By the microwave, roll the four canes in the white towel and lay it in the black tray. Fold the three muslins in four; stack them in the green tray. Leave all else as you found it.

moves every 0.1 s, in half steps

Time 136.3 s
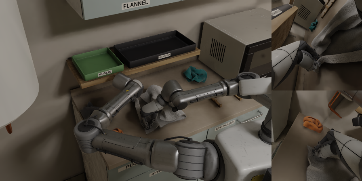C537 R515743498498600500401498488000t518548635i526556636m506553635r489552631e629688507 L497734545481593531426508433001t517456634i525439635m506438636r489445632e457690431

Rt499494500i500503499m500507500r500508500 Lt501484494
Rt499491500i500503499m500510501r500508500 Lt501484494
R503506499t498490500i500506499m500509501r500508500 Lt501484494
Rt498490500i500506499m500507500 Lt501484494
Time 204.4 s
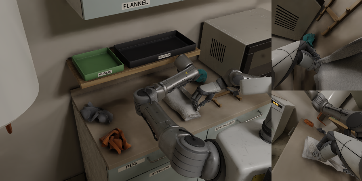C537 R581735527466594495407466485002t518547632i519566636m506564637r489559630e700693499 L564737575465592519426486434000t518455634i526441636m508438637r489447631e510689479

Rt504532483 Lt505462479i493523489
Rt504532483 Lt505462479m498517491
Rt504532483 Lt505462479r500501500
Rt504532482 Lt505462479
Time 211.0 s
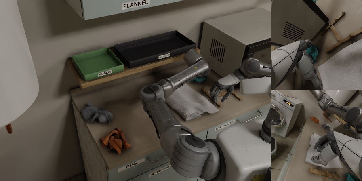C537 R608728530483598496404482480027t515529634i525572635m506572636r489572631e713681493 L581728575476595521423494436104t506539615i525358612m506358612r488357609e518687482

R501496498 L497496495
R506492496500504500500 L496494492501500498500
R514486494500506500500 L493492489499500497500e490494497
R523478493501510498500 L490488484499500496500
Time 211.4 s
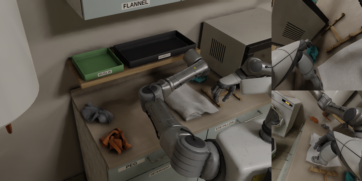C537 R610726530483598496403482483027t515529634i525572635m506572636r489572631e715680492 L581727573477595520423495436104t506539615i525358612m506358612r488357609e516687481

R527474494501512498500e524472483 L487486481499500496500
R528474497501514498500 L484488478497502495500
R525476502500514500500t500499500i500501500r500501500 L484492478497502495500t500500499r500502501
R520482504500514500500 L483494476497502495500t499497502i500502502m500501501
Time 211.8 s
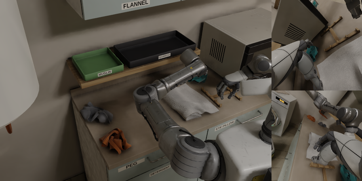C537 R616721530483599498402483492027t515529634i525572635m506572636r489573631e721674488 L578726569480596520422497437104t506539615i525358612m506358612r488357609e511687480

R515486507500516500500m500501500r500502500 L481498473496504494500t500499500m500502502r500503503
R512488508500518500500t500499500r500501500 L476498471494504492500t500498502m500501501r500503503
R512488510500520500500t500499500i500501500m500502500r500501500 L472500468494506492500t499493505i500505503m500503502r500504504
R512488514502522501500t500499500r500501500 L471500466492506491500t500498501i500501501m500501502r500502502
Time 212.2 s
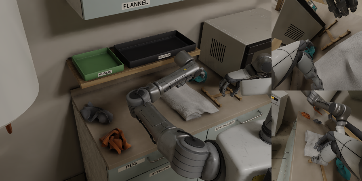C537 R619719533483599501402483506029t515528634i525573635m507573636r489574631e724672484 L574726563486598517420499440104t506534619i525362615m506360614r488361613e503689476

R510488514502524501500t500499500i500501500 L470500463492508491500t500498501i500503504m500504505r500503503
R510488514500526500500t500498500i500502500m500501500r500501500 L469502461492508491500i500502503m500504504
R510488516500526500500r500501500 L467500460492508491500t500497502i500504504m500506505r500504503
R509488518500528500500t500498500m500502500r500502500 L465502459490508491500t500496502i500502501m500502500
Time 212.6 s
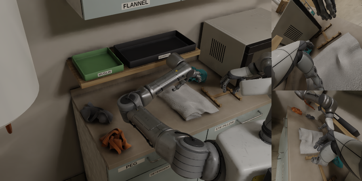C537 R621717537483598504404483524033t515526634i525575635m507575636r489575631e727669482 L568726555493599512417501445104t506533619i525365618m506365620r489365616e494691471

R507488519500528500500 L466502462490510491500t499490506i500505503m500503501r500504503
R507488519503528499500t500498500i500502500m500502500r500502500 L468504462490510493500t500499501i500501502m500501502r500501501
R506490521503530499500r500501500 L469504465490508493500t500500503i500503503m500503504r500504503e473498481
R507490519502530501500t500498500m500502500r500501500 L472504468492508493500t500501502i500503503m500503504
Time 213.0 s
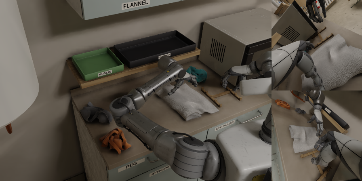C537 R623715542485599508412483544036t514525634i525577635m507577636r489577632e728668480 L562727548500600506413503450104t507530623i525367621m506367622r489368618e487692466

R505492518500530500500 L476502471494508494500t499495504i500504502m500502500r500504504
R504492520500528500500t500498500i500501500r500502500 L479504474493506496500t500502499i499500500m500501500r500500501
R504490520502528501500 L483504480495504496500t500499501i500502502m500504503r500502502
R504492520502528501500i500502500m500501500r500502500 L488506486497502497500t500498501i500503503r500503502
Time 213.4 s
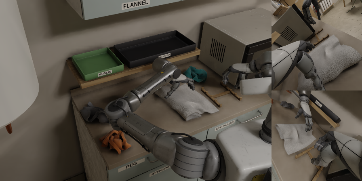C537 R624714546486598510421483559039t514523634i525578635m507578636r489579632e728669481 L558728544503600503412504454104t507529624i525369622m506370623r489370621e483692463

R503492518500526500500 L491508489496502499500i500504504m500504504
R503492516501524498500t500498500i499502500m500502500r500501500 L496512494t500497501i500501501m501500500
R503492516501524498500t500499500 L499520497t499493503i500505502m500503501
R501494515500522500500t500498500i500502500m500502500r500502500 L501526498t500500499i500501501m500501501
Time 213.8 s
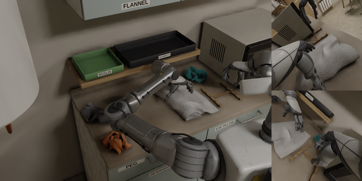C537 R625713550489599513435483574042t514522634i525580635m507580636r489580632e726672483 L558732543503600501411504454104t507522628i525375626m507374626r489373623e482694462

R500494513502520501500i500501500r500501500 L499528497t499497501i500504502m500502501
R501494511503518499500t500498500i500502500m500502500r500502500 L499522497t499491503i500507503m500503501
R499494510500516500500i500501500 L499514497t500501499i500499499m500499499
R499496508500512500500t500498500i500502500r500502500 L499506497
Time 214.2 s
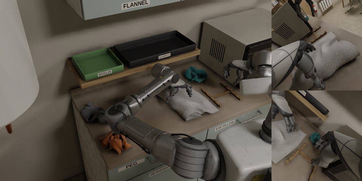C537 R625712553490599514445483581046t514520634i525582635m507582636r489582632e724674485 L557737543503600501411503454104t508519628i525377628m506375627r489373623e482697461

R500496506501510498500i500501500 Li500495498m500498500
Rt500498500i500502500m500502500r500502500
R498498499500504500500i500501500
R498498499m500501499
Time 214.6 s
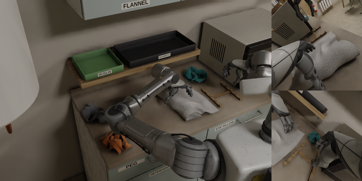C537 R625712554491599514448483584049t513518634i525583635m507584636r489584632e723674486 L557737543503600501411503454104t507523626i525374626m506374627r489373623e483697461

hold
hold
L499504497
L499510497
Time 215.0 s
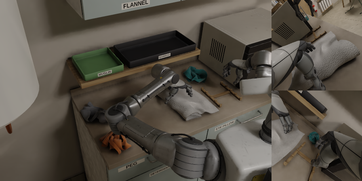C537 R625712555491599514448483584049t513518634i525583635m507583635r489584632e723674486 L557737543503600501411503454104t507523626i525374627m506374627r489373623e482697461

L499518497
L499522497
L499524497503502499500
L499524497
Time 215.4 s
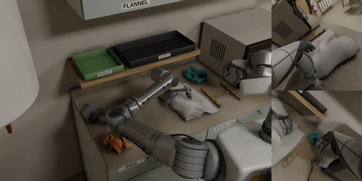C537 R625712555491599514448483584049t513518634i525583635m507583635r489584632e723674486 L557742543504600502411504455104t507523626i525374627m506374627r489373623e483700460

L499520497
L501512498t500498500i500502501m500502501r500501501
L501504498t500498501i500501500m500501500r500503502
Lt500493503i500504502m500503501r500506505
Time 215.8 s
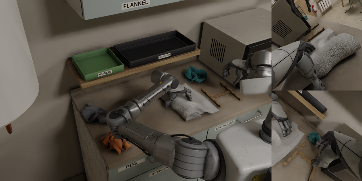C537 R625712555491599514448483584049t513518634i525583635m507583635r489584632e723674486 L557745543504600502411504455104t508521627i525376627m506375628r489375624e483702460

L499496497t500497501i500502502m500503502r500502502
L499494497t500497501i500503502m500504503r500504503
L499494497t500498501i500503503m500504503r500504502
L499494497t500497502i500505503m500505503r500506503
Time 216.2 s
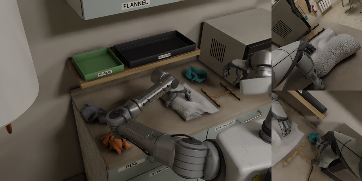C537 R625712555491599514448483584049t513518634i525583635m507583635r489584632e723674486 L557744543504600502411504455104t508517629i525379630m506379631r489380628e483701460

L499492497i500505503m500505503r500506503
Lt500496502i500506503m500505503r500505503
L497494497t500497502i500505503m500505503r500505502
Lt500496503i500505503m500505502r500505501
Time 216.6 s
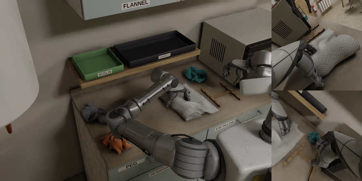C537 R625712555491599514448483584049t513518634i525583635m507583635r489584632e723674486 L557743543504600502411504455104t508513631i525385634m506385634r489387631e483701460

Li500506502m500506501r500504500
L497498495t501496502i500506502m500506501r500504500
L496498494t501495501i500505500r500504500
L492500493m500505500r500504500
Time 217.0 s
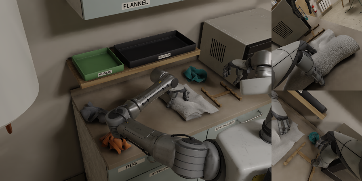C537 R625712555491599515448483584049t513518634i525583635m507583635r489584632e723674486 L557743542504600502411505455101t509509633i524393636m506391636r489392631e482701460

L491500495501500498500t501496501m500505500r500504500
L491500495t501495501i501501499r500504500
L491498495t499510495i501504498m500505500r500504500
L489498494t499510496i501505499m500505500r500504500
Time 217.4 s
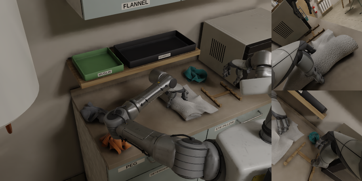C537 R625712555491599514448483584049t513518634i525583635m507583635r489584632e723674486 L555743542505600503411506455097t509509632i525396637m506396635r489397631e481701458

L491500495t499506498i500493498m500505500r500504500
L493498496t500496503m500505500r500504500
L496498494t501491503m500505500r500504500
L496498494t502489502m500505500
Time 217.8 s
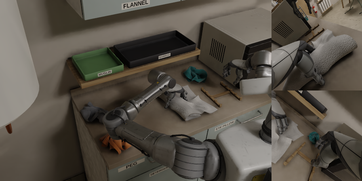C537 R625712555491599514448483584049t513518634i525583635m507583635r489584632e723674486 L554743541505600503411506455100t509509633i525388635m506399635r489401631e480701458

Lt502490501m500505500
Lt501491500
Lt500498500i500503501m500502500r500497500
Lt500492501i500507502m500504500r500498500
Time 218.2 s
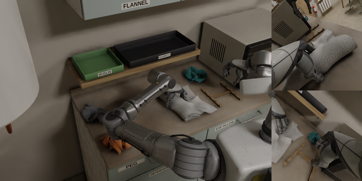C537 R625712555491599514448483584049t513518634i525583635m507583635r489584632e723674486 L554743541505600503411506455089t510500634i525389635m506400635r489401631e480701457

Lt500485501i500511503m500507500r500499500
Lt500483501i500510502m500508500
Lt500487500i500507501
Lt499489499i499506500m500507499r500502500
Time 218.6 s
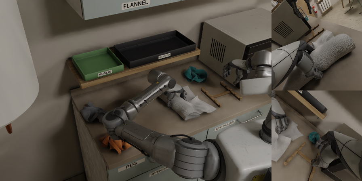C537 R625712555491599515448483584049t513518634i525583635m507583635r489584632e723674486 L554743541505600503411506455074t512490635i525397637m506403635r489401631e480701457

Lt499490499i499506500m500508499r500503500
Lt499489499i500507500m500509500r500504500
Lt500489499i500508500m500510500r500504500
Lt500489499r500504500
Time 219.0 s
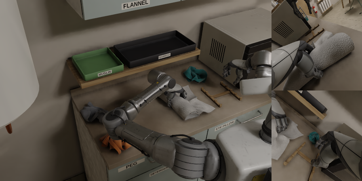C537 R625712555491599515448483584049t513518634i525583635m507583635r489584632e723674486 L554743541505600503411506455069t512488635i525401637m506405635r489405631e480701457

Lt500491499
Lt500494499i500503499r500503500
Lt500495500i500502500r500503500
L499500497500500500500t500497500i500502500m500506500r500502500
L499498497501500498500t500501500i500498499m501500500r500498500
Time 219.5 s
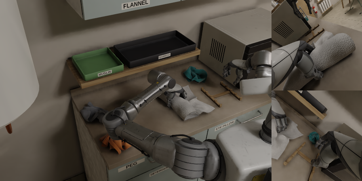C537 R625712555491599514448483584049t513518634i525583635m507583635r489584632e723674486 L554743541506600503411506455071t512491634i525402636m506406635r489408631e480701457

L499496497502500494500t500501500i500501499
L497496497504500493500i500502499r500499500
L497494497505500491500t500501500i500505500
L499494497505500491500t500497500i500502500m499501500r500503500
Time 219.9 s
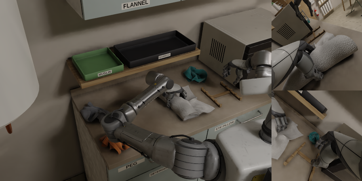C537 R625712555491599514448483584049t513518634i525583635m507583635r489584632e723674486 L554742541510599505411511455073t511493634i525403635m507405635r489406631e479703456

L499494497506500489500t500492500i500503501m499503500
L497494497506500489500t501489500i500504501
L497496497505500491500t500490500
L497496497504500493500t500491500i500504500m500503500r500502500
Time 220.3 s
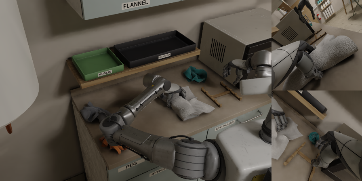C537 R625712555491599515448483584049t513518634i525583635m507583635r489584632e723674486 L554741541517598509412520456067t512489634i525405636m506406636r489408631e477705453

L497496497502500492500t500492500i500504500r500503500
L495496496503500490500t500493500i500504500m500504500
L495496496505500491500t500493500i500505500r500503500
L496496494504500493500t500493499
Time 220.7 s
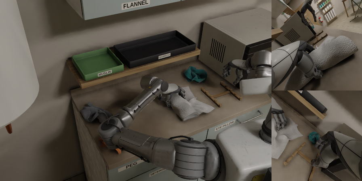C537 R625712555491599514448483584049t513518634i525583635m507583635r489584632e723674486 L553741541523597512414526457064t512487634i525407636m506408636r489410631e476707451

L496498494502500492500t500493499m500503499
L496498494502500492500t500493499i500505499m500504499r500503500
L493498496504500495500t500494500i500506500m500505500r500504500
L493498496504500495500t500494500m500505500r500505500
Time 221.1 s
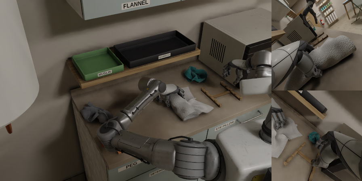C537 R625712555491599514448483584049t513518634i525583635m507583635r489584632e723674486 L553740540527595514415531457055t513482634i525410636m507411635r489412631e475709448

L493500496t500494500i500506500m500505500r500505500
L496500494501500496500t500494499i500506499r500505500
L495500496501500496500t500494499m500505499r500505500
L493500496501500496500t500494499i500506500m500505500r500505500
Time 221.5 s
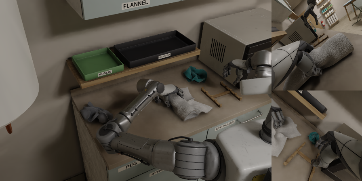C537 R625712555491599515448483584049t513518634i525583635m507583635r489584632e723674486 L552740540530594515416534458047t514478634i525414635m507415635r489417632e474710447

Lt500495499
L497500497501500498500t500495499
Lt500494500i500505500m500504500r500504500
L499502497t500494499
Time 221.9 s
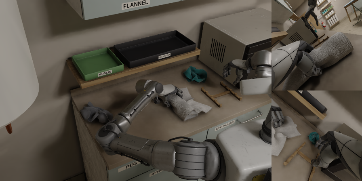C537 R625712555491599515448483584049t513518634i525583635m507583635r489584632e723674486 L551740540532593516416536458045t514477634i525416636m507417635r489419632e474711446

Lt500494499i499505499
Lt500493499i499505499m500504499r500504499
Lt500493499
Lt500493499
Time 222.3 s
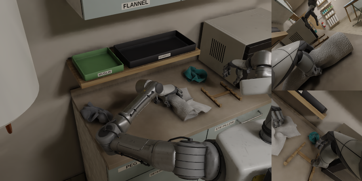C537 R625712555491599515448483584049t513518634i525583635m507583635r489584632e723674486 L551740540532593516416536458043t514477634i525417635m507418635r489420632e474711446

Lt500493499
Lt500493499
Lt500491499i500505500m500504500
Lt501484497i500509499m500506499
Lt501480496i499512498m500507499
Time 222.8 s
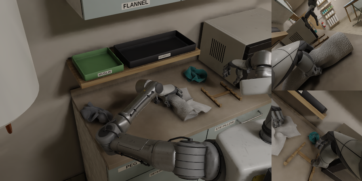C537 R625712555491599515448483584049t513518634i525583635m507583635r489584632e723674486 L551740540532593516416536458040t514475634i525418635m507419635r489420631e474711446

Lt501480495i499512498m500508499r500504500
Lt501481495i499512498
Lt501483496i499512498m500508499r499505500
Lt501484496
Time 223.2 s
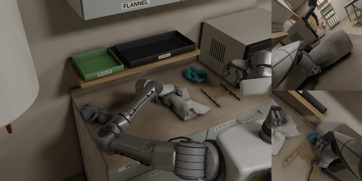C537 R625712554491599515448483584049t513518634i525583635m507583635r489584632e723674486 L551740540532593516417536458033t515470633i525420635m507421635r489422632e474711446

Lt501485496
Lt501484496i499511498m499508499r500503500
Lt501484496
Lt501484496
Lt501483496i499511498m500508498r500504499
Lt501483496
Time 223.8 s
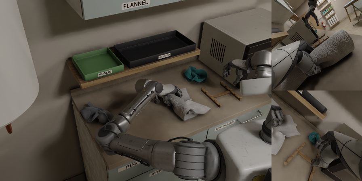C537 R625712554491599515448483584049t513518634i525583635m507583635r489584632e723674486 L551739540532593516417536458032t515470633i524421635m506422635r488424632e474711446

Lt501483496
L501504498t501483495i500512498
L501500498t501482495
L503492499t501482495
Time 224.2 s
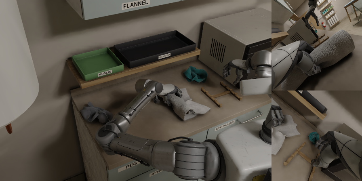C537 R625712555491599515448483584049t513518634i525583635m507583635r489584632e723674486 L551739540532593516417536458031t515470633i525422635m507423635r488425632e474710446

L503484497t501483495m500508498r500503500
L503476497t501483495i499512497r500504500
L503472497t501484495m500507498e499482510
L503470499t501484496i499510498r500504500e499480510
